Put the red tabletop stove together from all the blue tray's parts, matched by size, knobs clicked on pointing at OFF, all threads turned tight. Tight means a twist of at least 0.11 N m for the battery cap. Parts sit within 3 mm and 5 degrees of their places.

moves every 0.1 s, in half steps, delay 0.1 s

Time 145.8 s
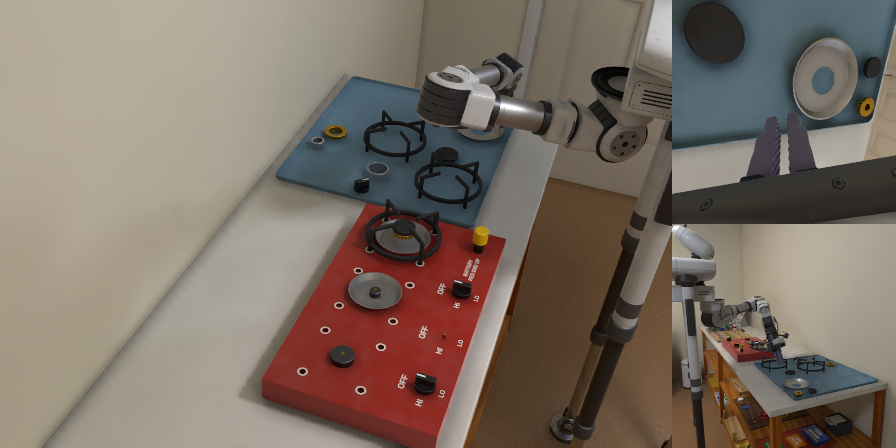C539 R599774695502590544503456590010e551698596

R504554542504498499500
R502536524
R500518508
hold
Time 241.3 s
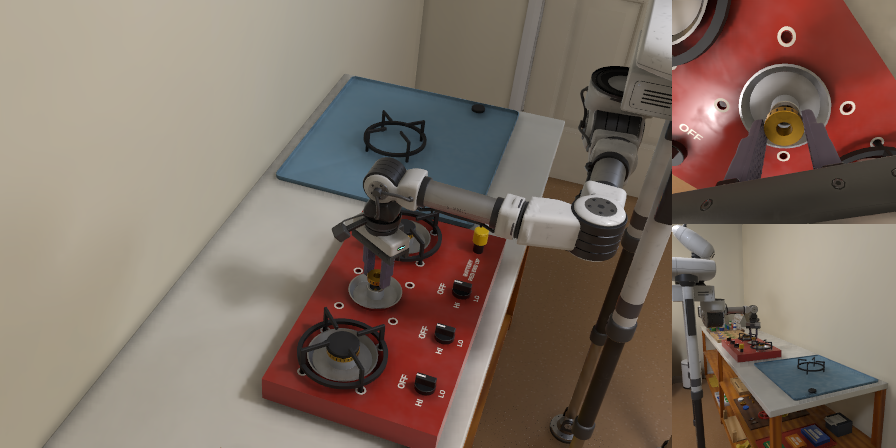C539 R522768541500600500438500578037e608711514

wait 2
R500500500
R498504500
R498508500
R498510500
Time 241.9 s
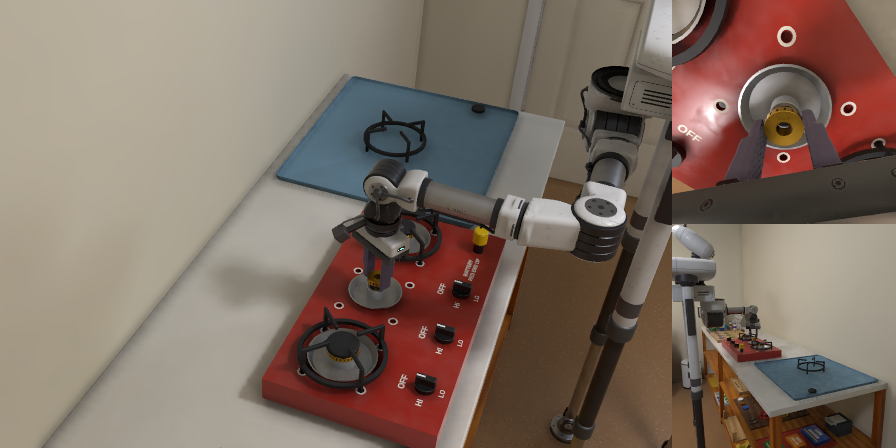C539 R522769541500600500438500578037e608711514

R500510500
R500510500
R500510502
R500512500
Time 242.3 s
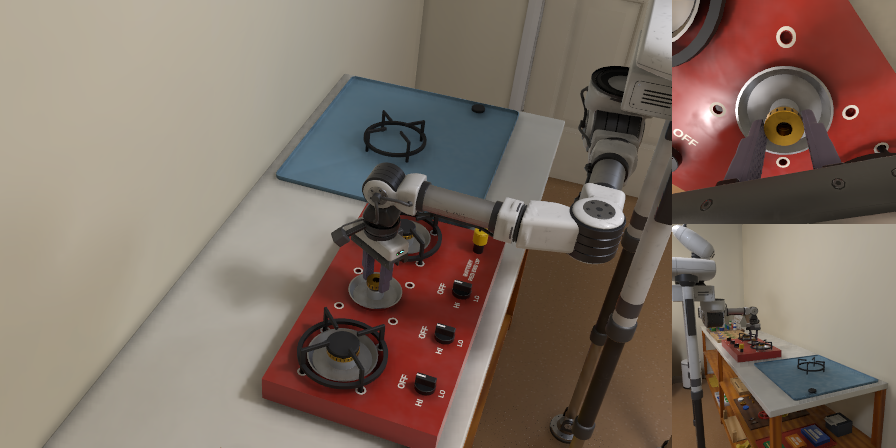C539 R522771541500600500438500578037e608712514

R500510500
hold
hold
R500502500500500500512
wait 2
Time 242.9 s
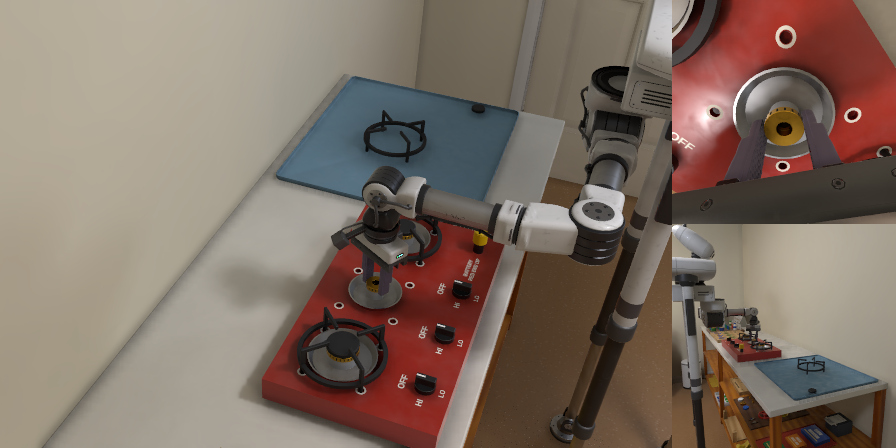C539 R522773541500600500438500578037e608713514

hold
hold
hold
R500488500
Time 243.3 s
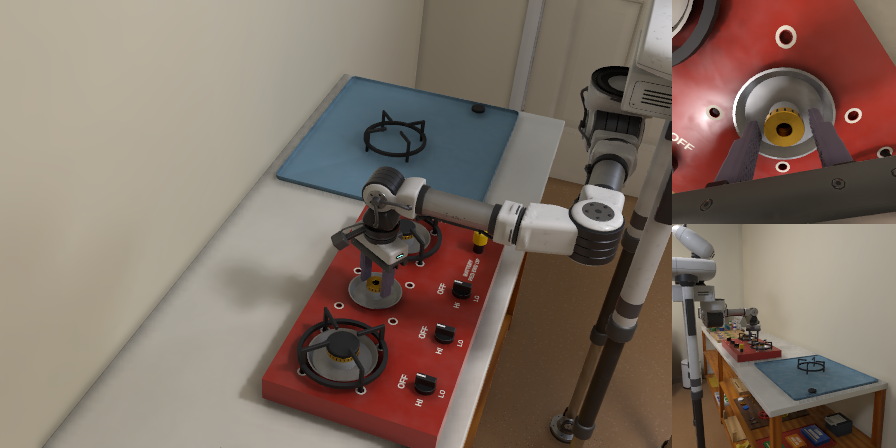C539 R522773541500600500438500578049e608713514

R500468502
R504446509
R510432524500498500500
R519432547e499472502
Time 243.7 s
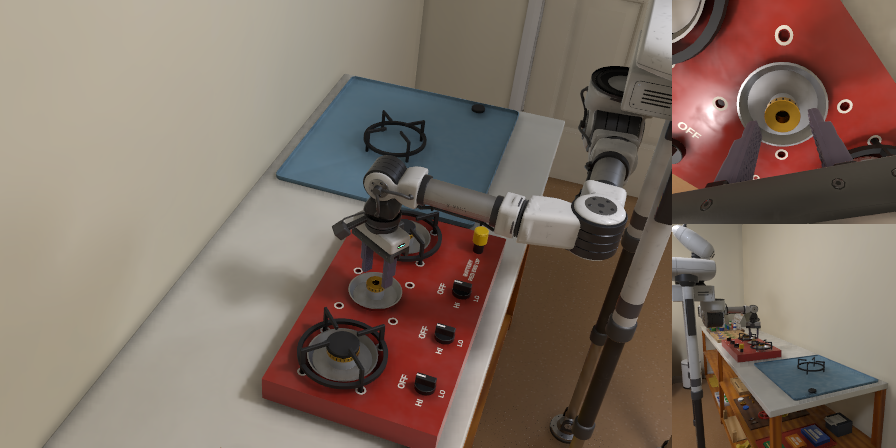C539 R523764543500600500438500578049e608708514

R529444571500498500500
R538462592500498500500
R543480603
R544494609500498500500
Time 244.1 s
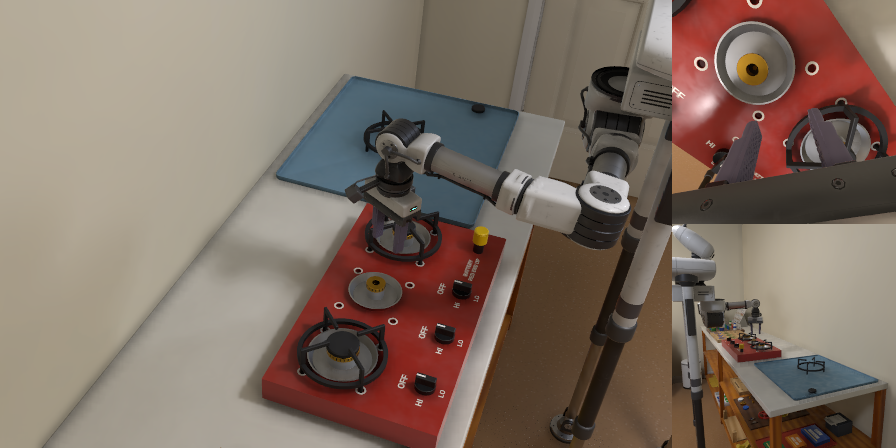C539 R529755560499600499437500577049e607704515

R547506610
R547510610501496498500
R547514610
R544516609e452502524
